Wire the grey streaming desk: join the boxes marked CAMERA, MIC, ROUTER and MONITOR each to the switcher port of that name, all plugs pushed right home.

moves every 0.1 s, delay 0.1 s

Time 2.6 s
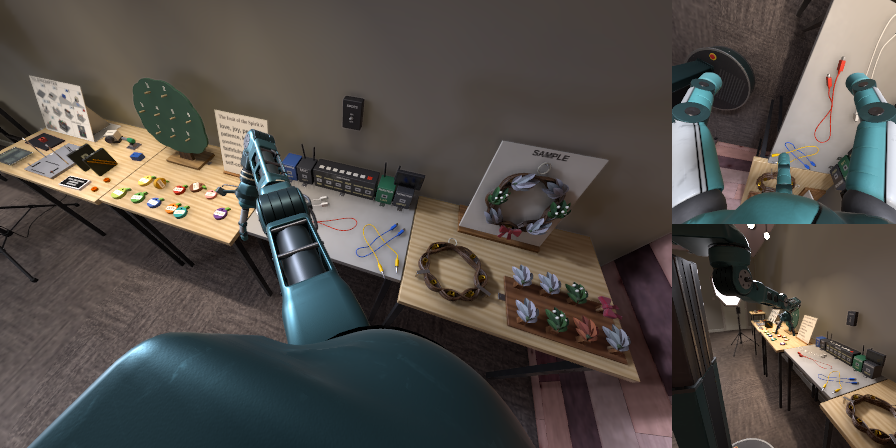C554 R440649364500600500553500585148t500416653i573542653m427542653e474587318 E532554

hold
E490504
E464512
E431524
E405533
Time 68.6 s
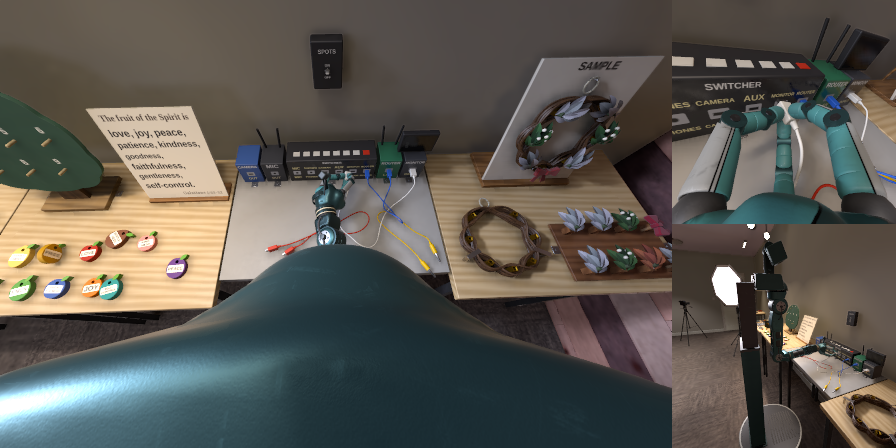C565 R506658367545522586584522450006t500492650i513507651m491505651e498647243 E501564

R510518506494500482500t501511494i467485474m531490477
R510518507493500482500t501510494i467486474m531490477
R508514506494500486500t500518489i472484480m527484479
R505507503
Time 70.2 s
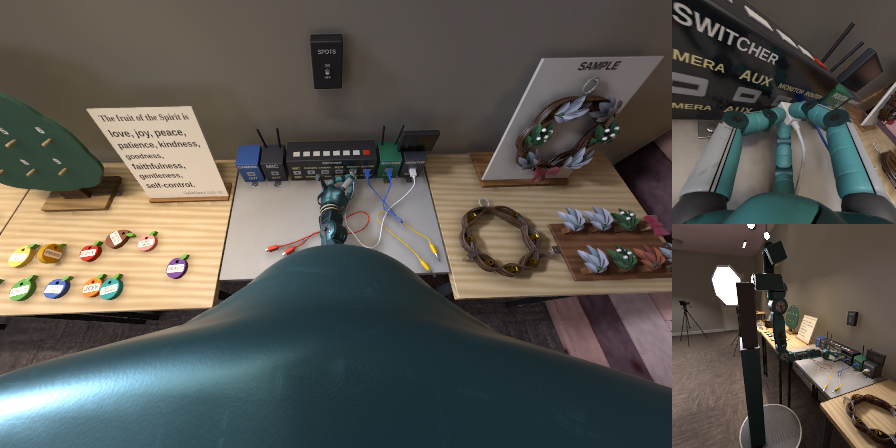C565 R511668375552514585586491449005t500494649i513508652m491505651e498646253 E501564

R500500506
R500500510
R501499512t500515490i471483479
R502499512t500512492i470483478m528484478
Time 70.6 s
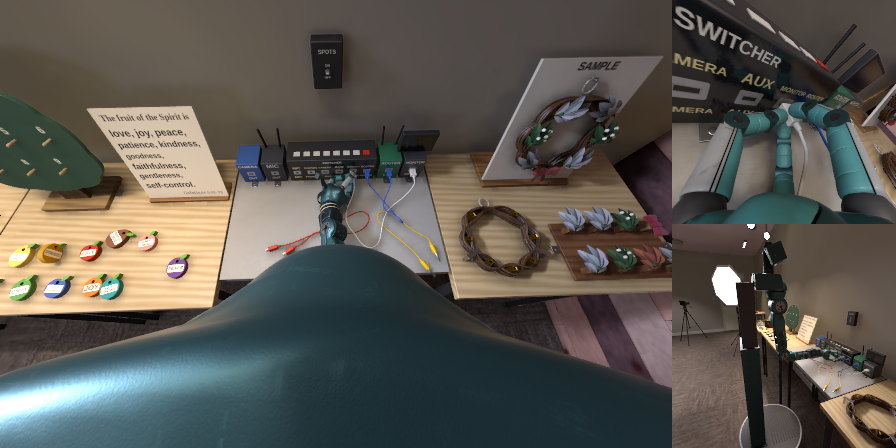C565 R511668377552514585586491449003t500497647i513508652m491505651e498646254 E501564

R502499510
Rt500511493i471484479
hold
hold
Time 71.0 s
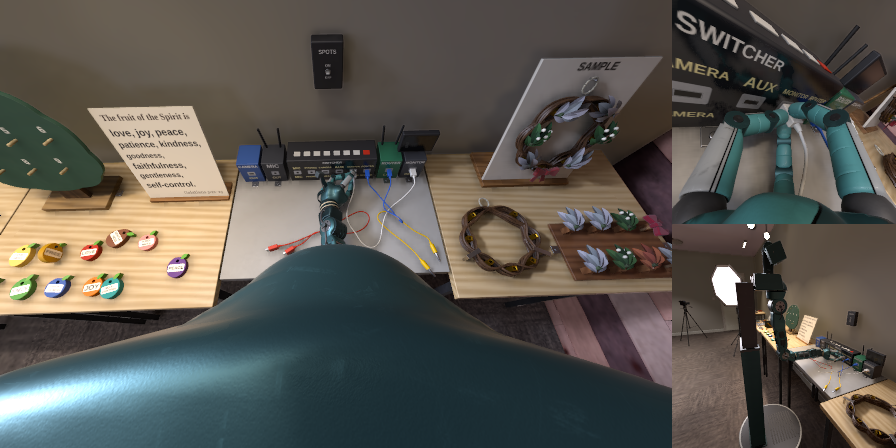C565 R511668378552514584586491449002t500497647i513508651m491505651e498646256 E501564

R501499503t500505497i484491491m516491490
R500500499t500499500i499500500m501500500
R500500498i501500500m499500500
Rt500499500i501500500m499501500
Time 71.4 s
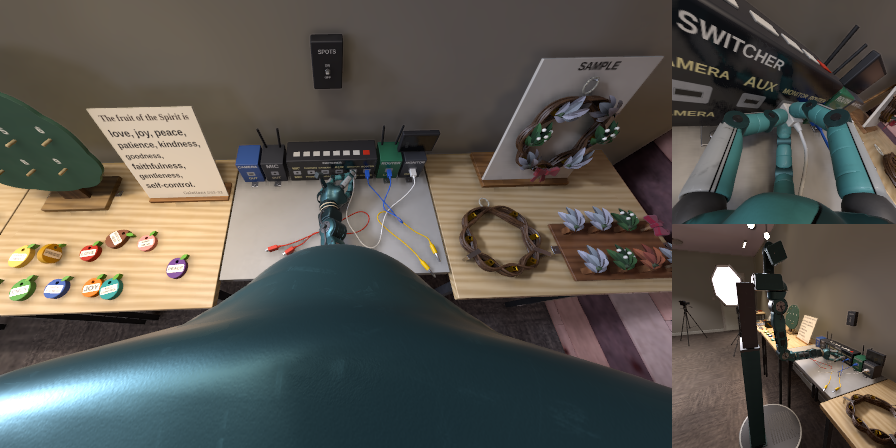C565 R510668377552514585586491449005t500496647i514508652m490506652e498646254 E501564

Rt500498499i501501499m499501499
R500499500t500497500i501501499m498501499
R499498500t500490503i504503500m494503500
R497498499500500501500t500489504m493504500
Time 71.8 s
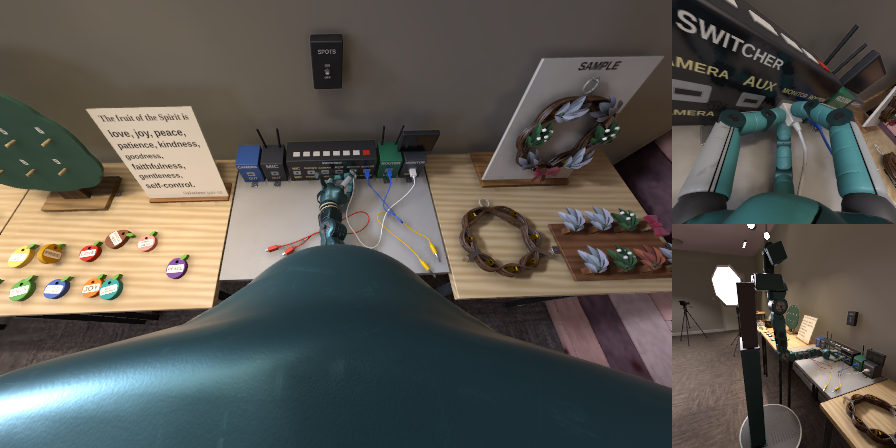C565 R510668377552514585586491449010t500493647i516509651m488507651e498646254 E501564

R493497497500500508500t500490504i502501501m493504501
R490496496500500515500t500494503m497502501
R490495495499500519500t500496502
R492495496499500519500m501499500
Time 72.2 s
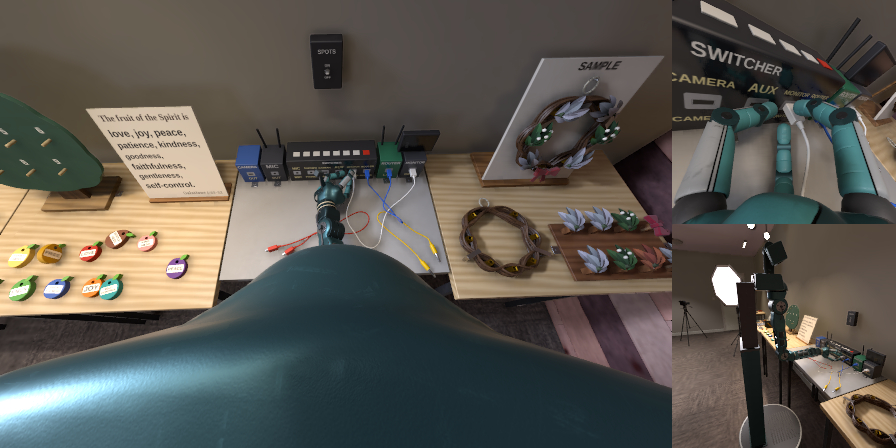C565 R508667376550519585586500449024t500482652i519511652m481511652e498646253 E501564

R494494496499500520500
R495494496499500520500t500499500
R497493495500500520500
R498493494500500519500
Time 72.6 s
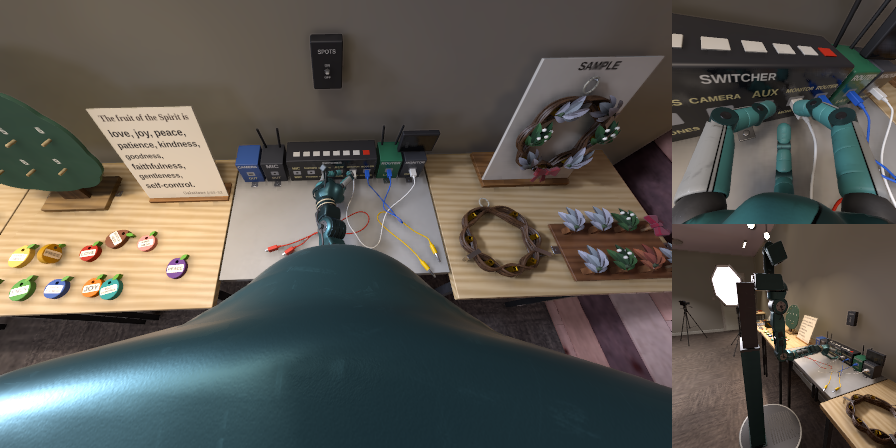C565 R505665374541535584582526449025t500480653i519511652m482510652e498646251 E501564

R500492493500500519500
R501492492499500519500
R502492492499500520500
R502492492499500520500
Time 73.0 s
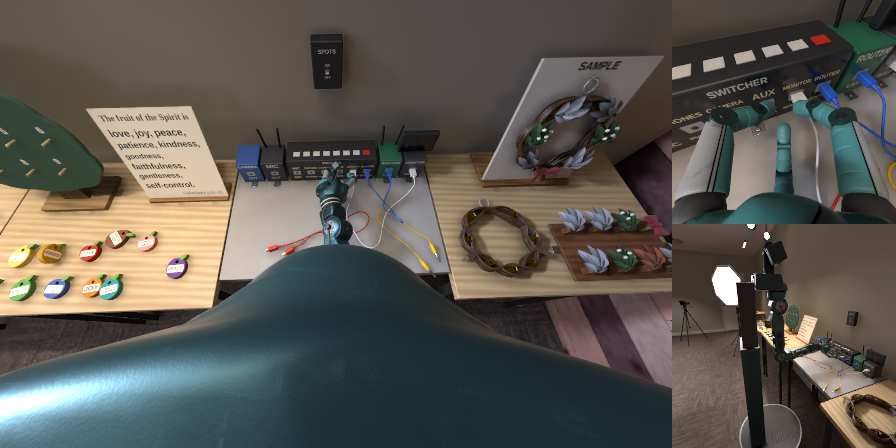C565 R504662371530546584572547449025t500479652i519511652m482510652e498647248 E501564

R502492492500500520500
R501492492500500519500
R502492493499500519500
R502491493499500519500
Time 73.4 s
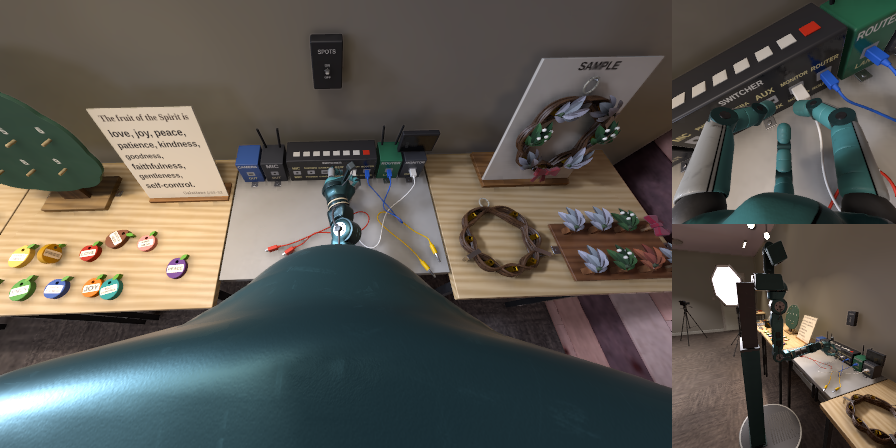C565 R504659367516552584556565449025t500479653i519511652m482510652e498647245 E501564

R502491493500500520500
R502493493500500518500
R501496496500500512500
R500499498
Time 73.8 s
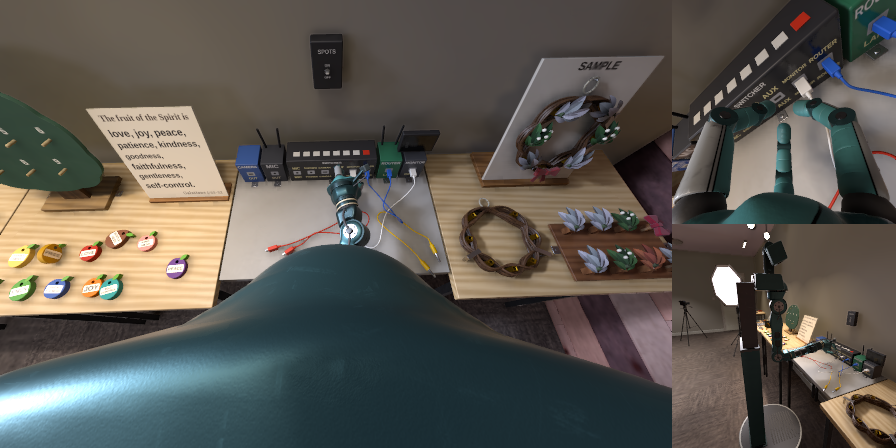C565 R505656365501555583537577448025t500479653i519511652m482510652e497647244 E501564

R500500500
hold
R498501500500501501500t500497500i502501500m497501500
R486507495501504507500t500494500i505503500m495503500
R474513489503506513500
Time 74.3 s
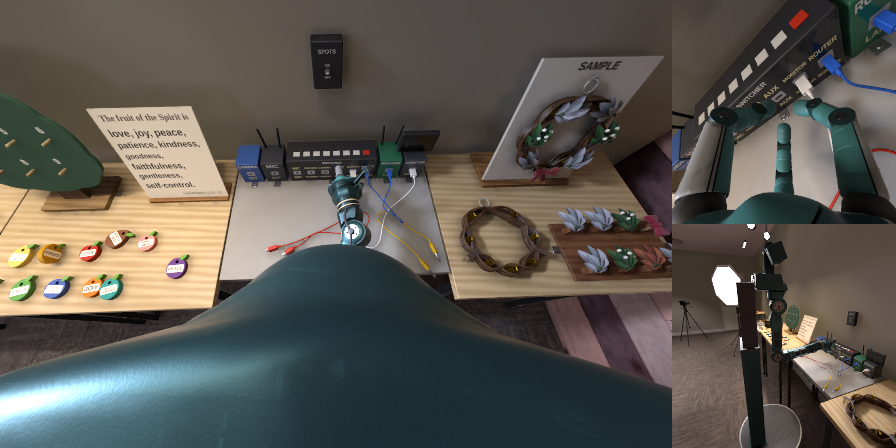C565 R505656364500555583535578448026t500479653i519511652m482511652e497647243 E501564

R468516485502508516500i503502500
R469513485500509516500
R478506490499507512500
R487503494499504508500
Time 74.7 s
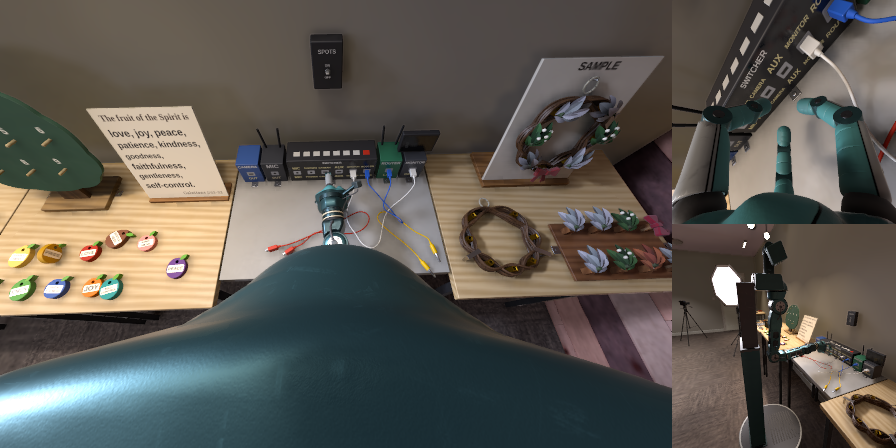C565 R493661360498553585513584447036t500474653i523513652m477513652e498646236 E501564

R492502497497502505500
R492503497497501504500e502499499
R492501496497501504500e502504500
R491502496498502504500
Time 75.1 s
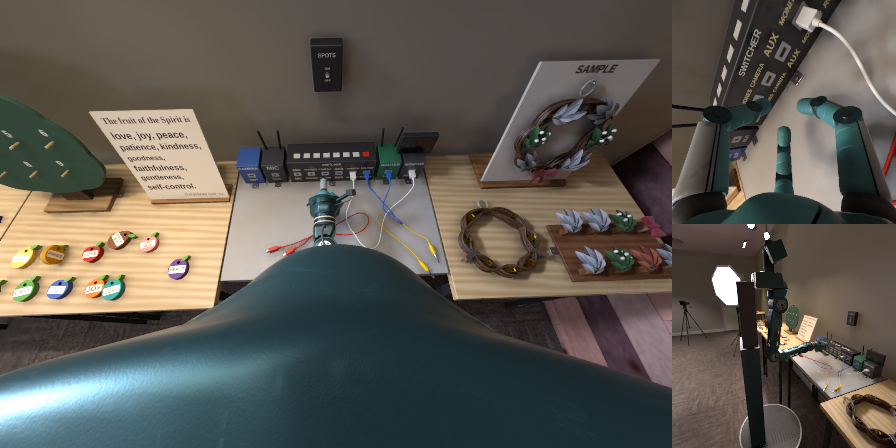C565 R488664357497555583503583445037t500473653i523513652m477513652e499646234 E501564

R491499496498502504500
R490500495497503506500
R484500490493504511500
R478500486490504514500
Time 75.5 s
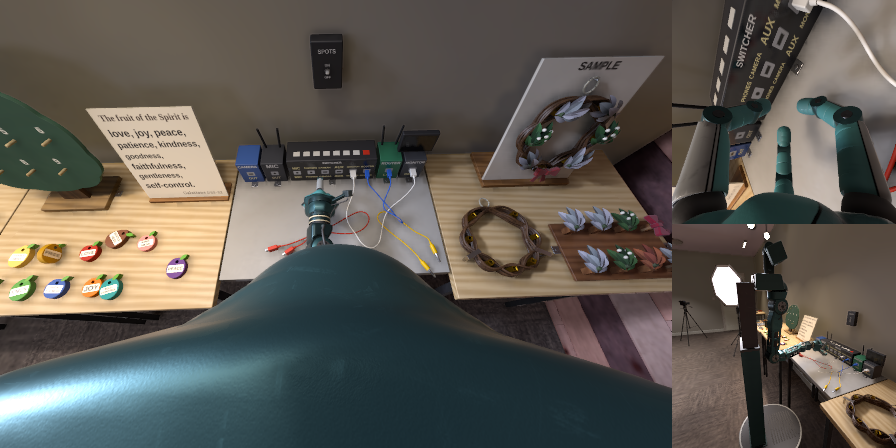C565 R485663356496558581495581442037t500473653i523513652m477513652e500646234 E501564

R477499483488504514500
R478499482487503514500
R480498481486502514500
R482498480485502514500
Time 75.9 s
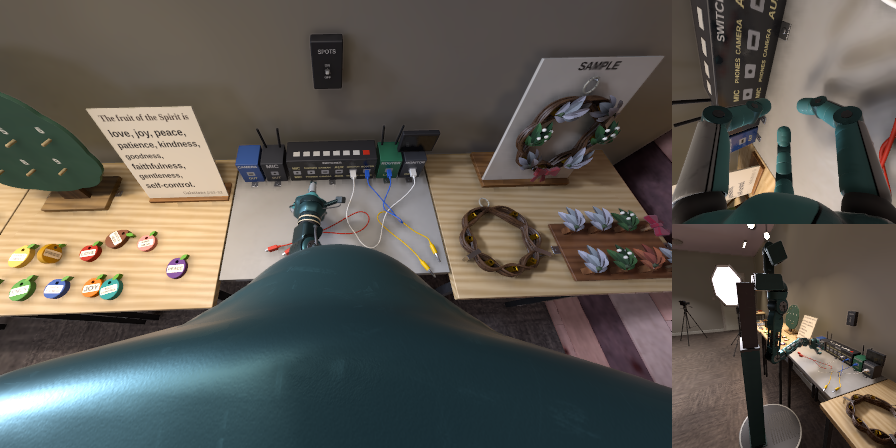C565 R476663349487568572477569431037t500473653i523513652m477513652e502646234 E501564

R483498480485501514500
R483499480485500513500
R484499480485500513500
R485500480485500513500
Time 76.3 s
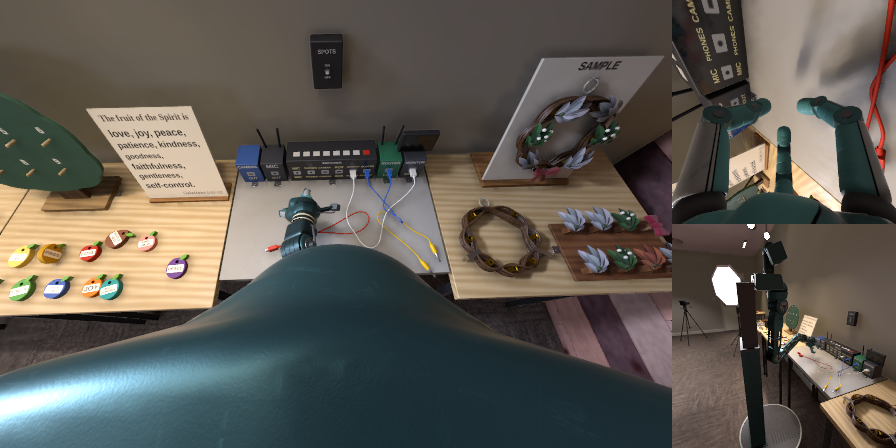C565 R468662340474578557464547419037t500473653i523513652m477513652e502646236 E501564

R486502479485500513500
R487504479484500512500
R486505480484500512500
R486506481484500512500
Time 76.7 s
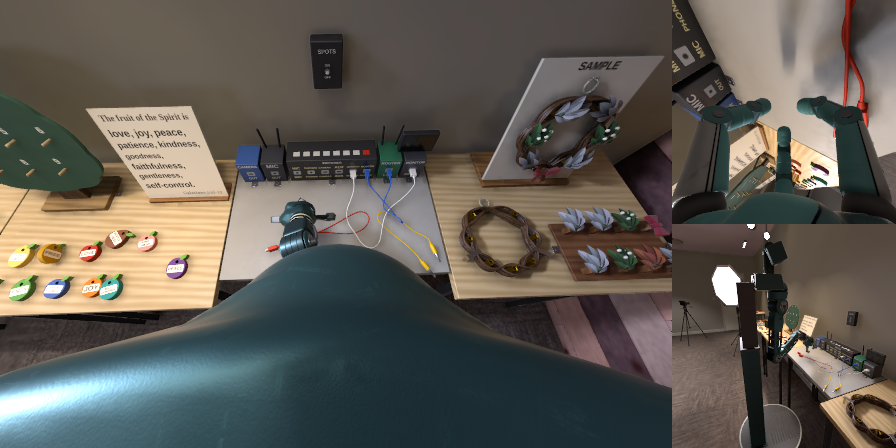C565 R461663331459582540458521412037t500473653i523513652m477513652e502646237 E501564

R486508480484500513500
R487508480484499512500
R488509480484499512500
R487509481484499512500
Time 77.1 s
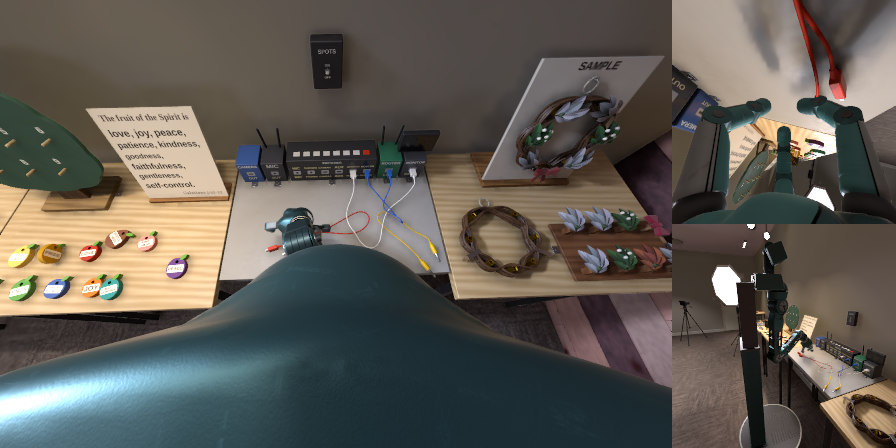C565 R455666322445580521456494410037t500473653i523513652m477513652e501646238 E501564

R487510481484500512500
R489508484486500510500
R494504491
hold
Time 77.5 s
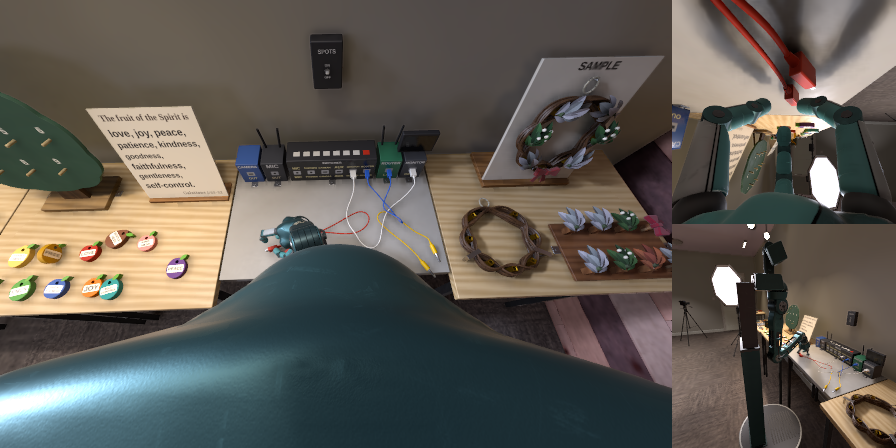C565 R449670314432573504460468414037t500473653i523513652m477513652e500646238 E501564

hold
R500506500500499500500t500502500i499499500m501499500
R500512499t500505500i496498500m504498500
R500514499t500505500
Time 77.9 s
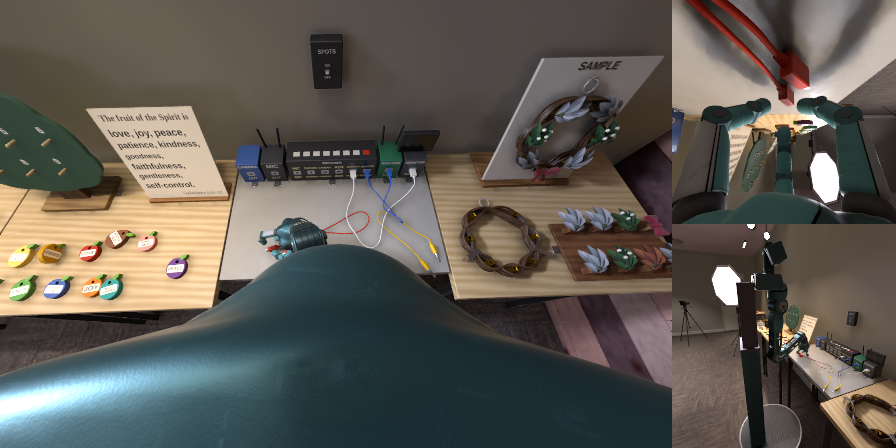C565 R449671313431572503461466415036t500474653i523513652m477513652e500646238 E501564

R501512499t500505500i496498500m504498500
R500507500t500505500i496497500m504498500
R500503500t500505500i496497500m504498500
Rt500504500i496497500m504498500
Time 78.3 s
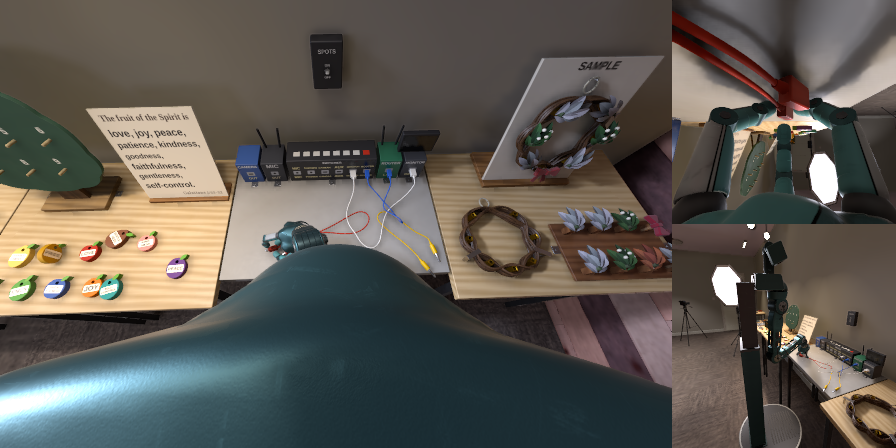C565 R449675313431572502461466414025t500481652i519511652m481511652e501646236 E501564

Rt500505500i496497500m504498500
Rt500505500i496497500m504498500
Rt500500501i499500500m504498500
Rt500504497i493496496m507496496
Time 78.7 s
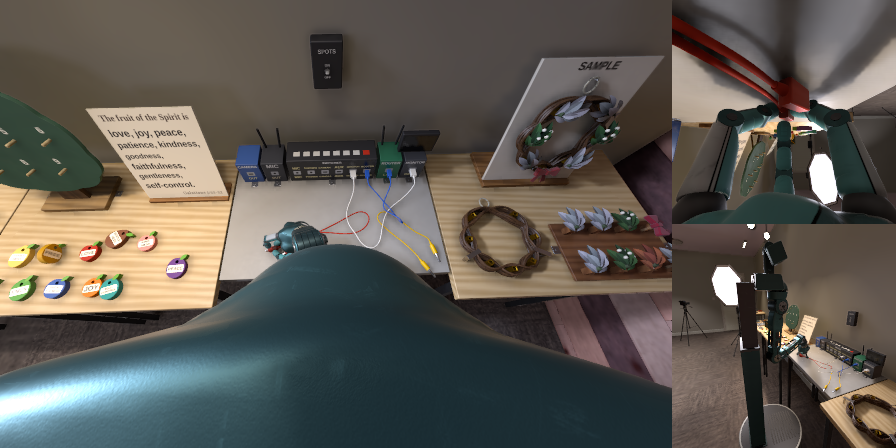C565 R449675313431572502461466415017t500485653i515509653m485509653e501646236 E501564

Rt500513492i481489488m518490489
Rt500522486i472484480m527485480
Rt500522486i471483478m527484480
Rt500521487m524486482
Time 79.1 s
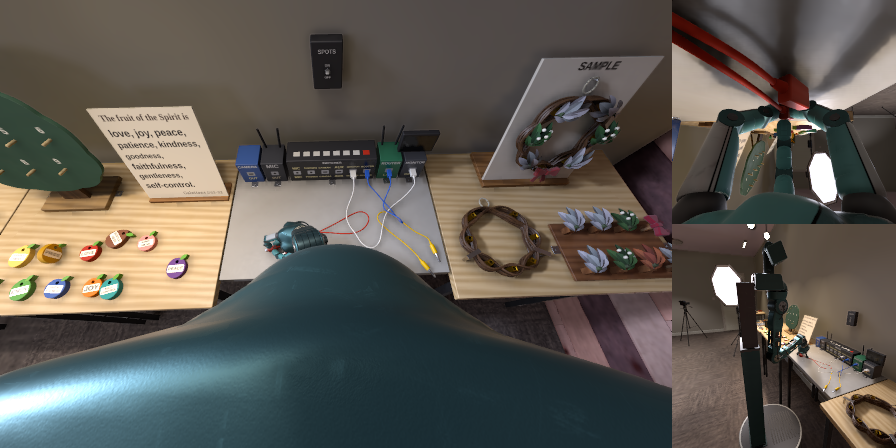C565 R449675313430572502462465414010t500488651i513508652m489506650e501646236 E501564

R502503501i471483478m522488485
R501497501i470482477m516491490
R500489500499500499500i470482476m511494494
R499481500t500521487i471482476m508496496
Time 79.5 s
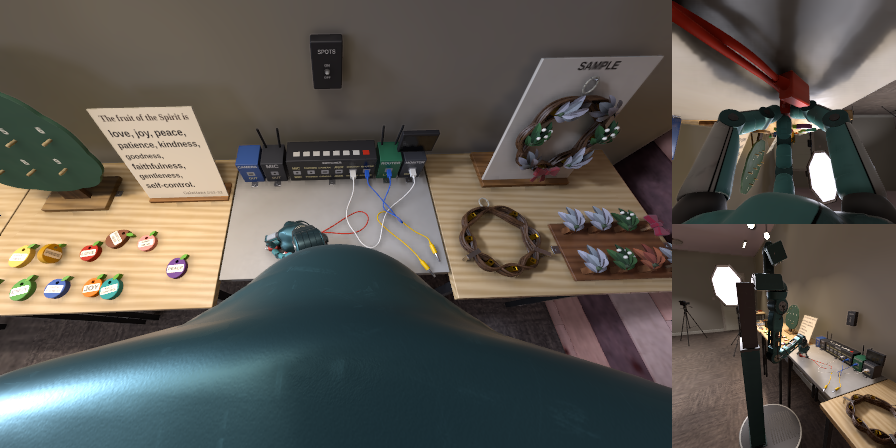C565 R449674313430572502461465415002t500489650i512507652m498501644e501646237 E501564

R500478500i471481476m508496496
R500484501t501521487i472481476m507496497
Rt501521487i472480476m507497497
R500499500t501521486i472480475m507497497
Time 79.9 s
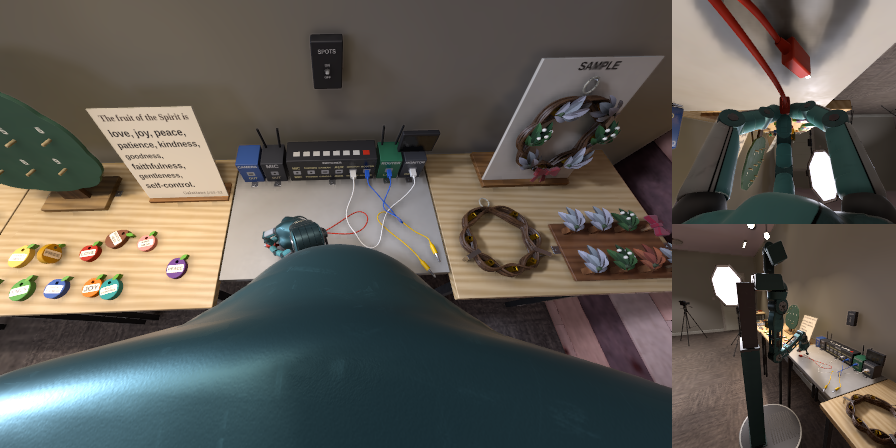C565 R449667313431572502461465415002t500489651i512507652m498501645e500646239 E501564

Rt501522486i472479475m506497497
Rt501522486i472479475m506498498
R500506500t501522486i472478475m505498498
R500513500t502522486i472478474m505498499
R500518500t502522486i472477474m504499499
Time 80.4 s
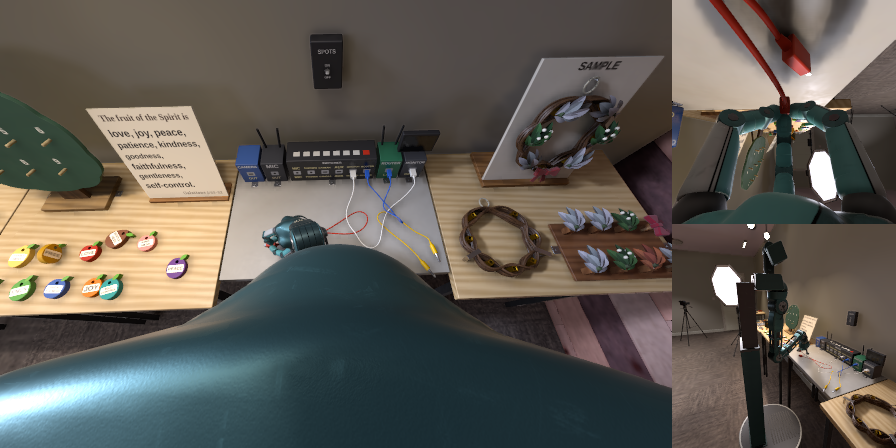C565 R449667313431572502461465415002t500489651i512507652m498501645e500646239 E501564

R500518500t502522485i472477473m504499499
R500512500t502523485i473477474m504499499
R500505500t502523485i473477474m503499499
Rt502521486i474477475m504499498
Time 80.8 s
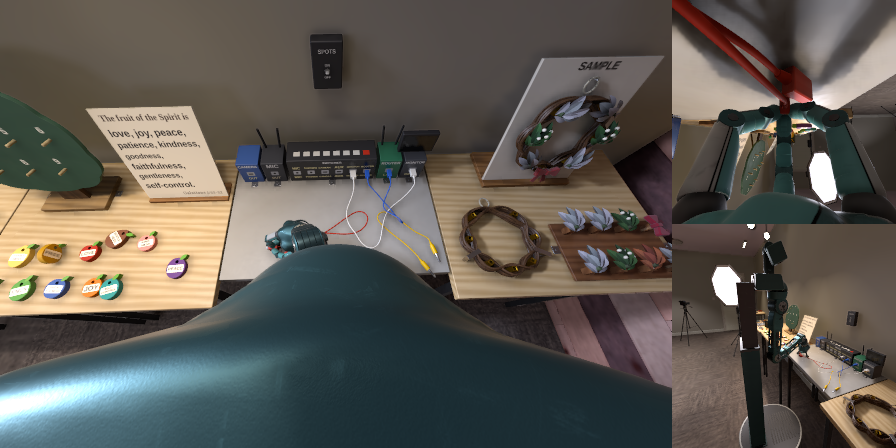C565 R449673313430572502462465415003t500489651i512507651m497502647e501646237 E501564

Rt502521486i474477475
Rt502521486i474477475m504498498
Rt502521486i474477475m504499499
R500502500t501511494i485488490m502499500
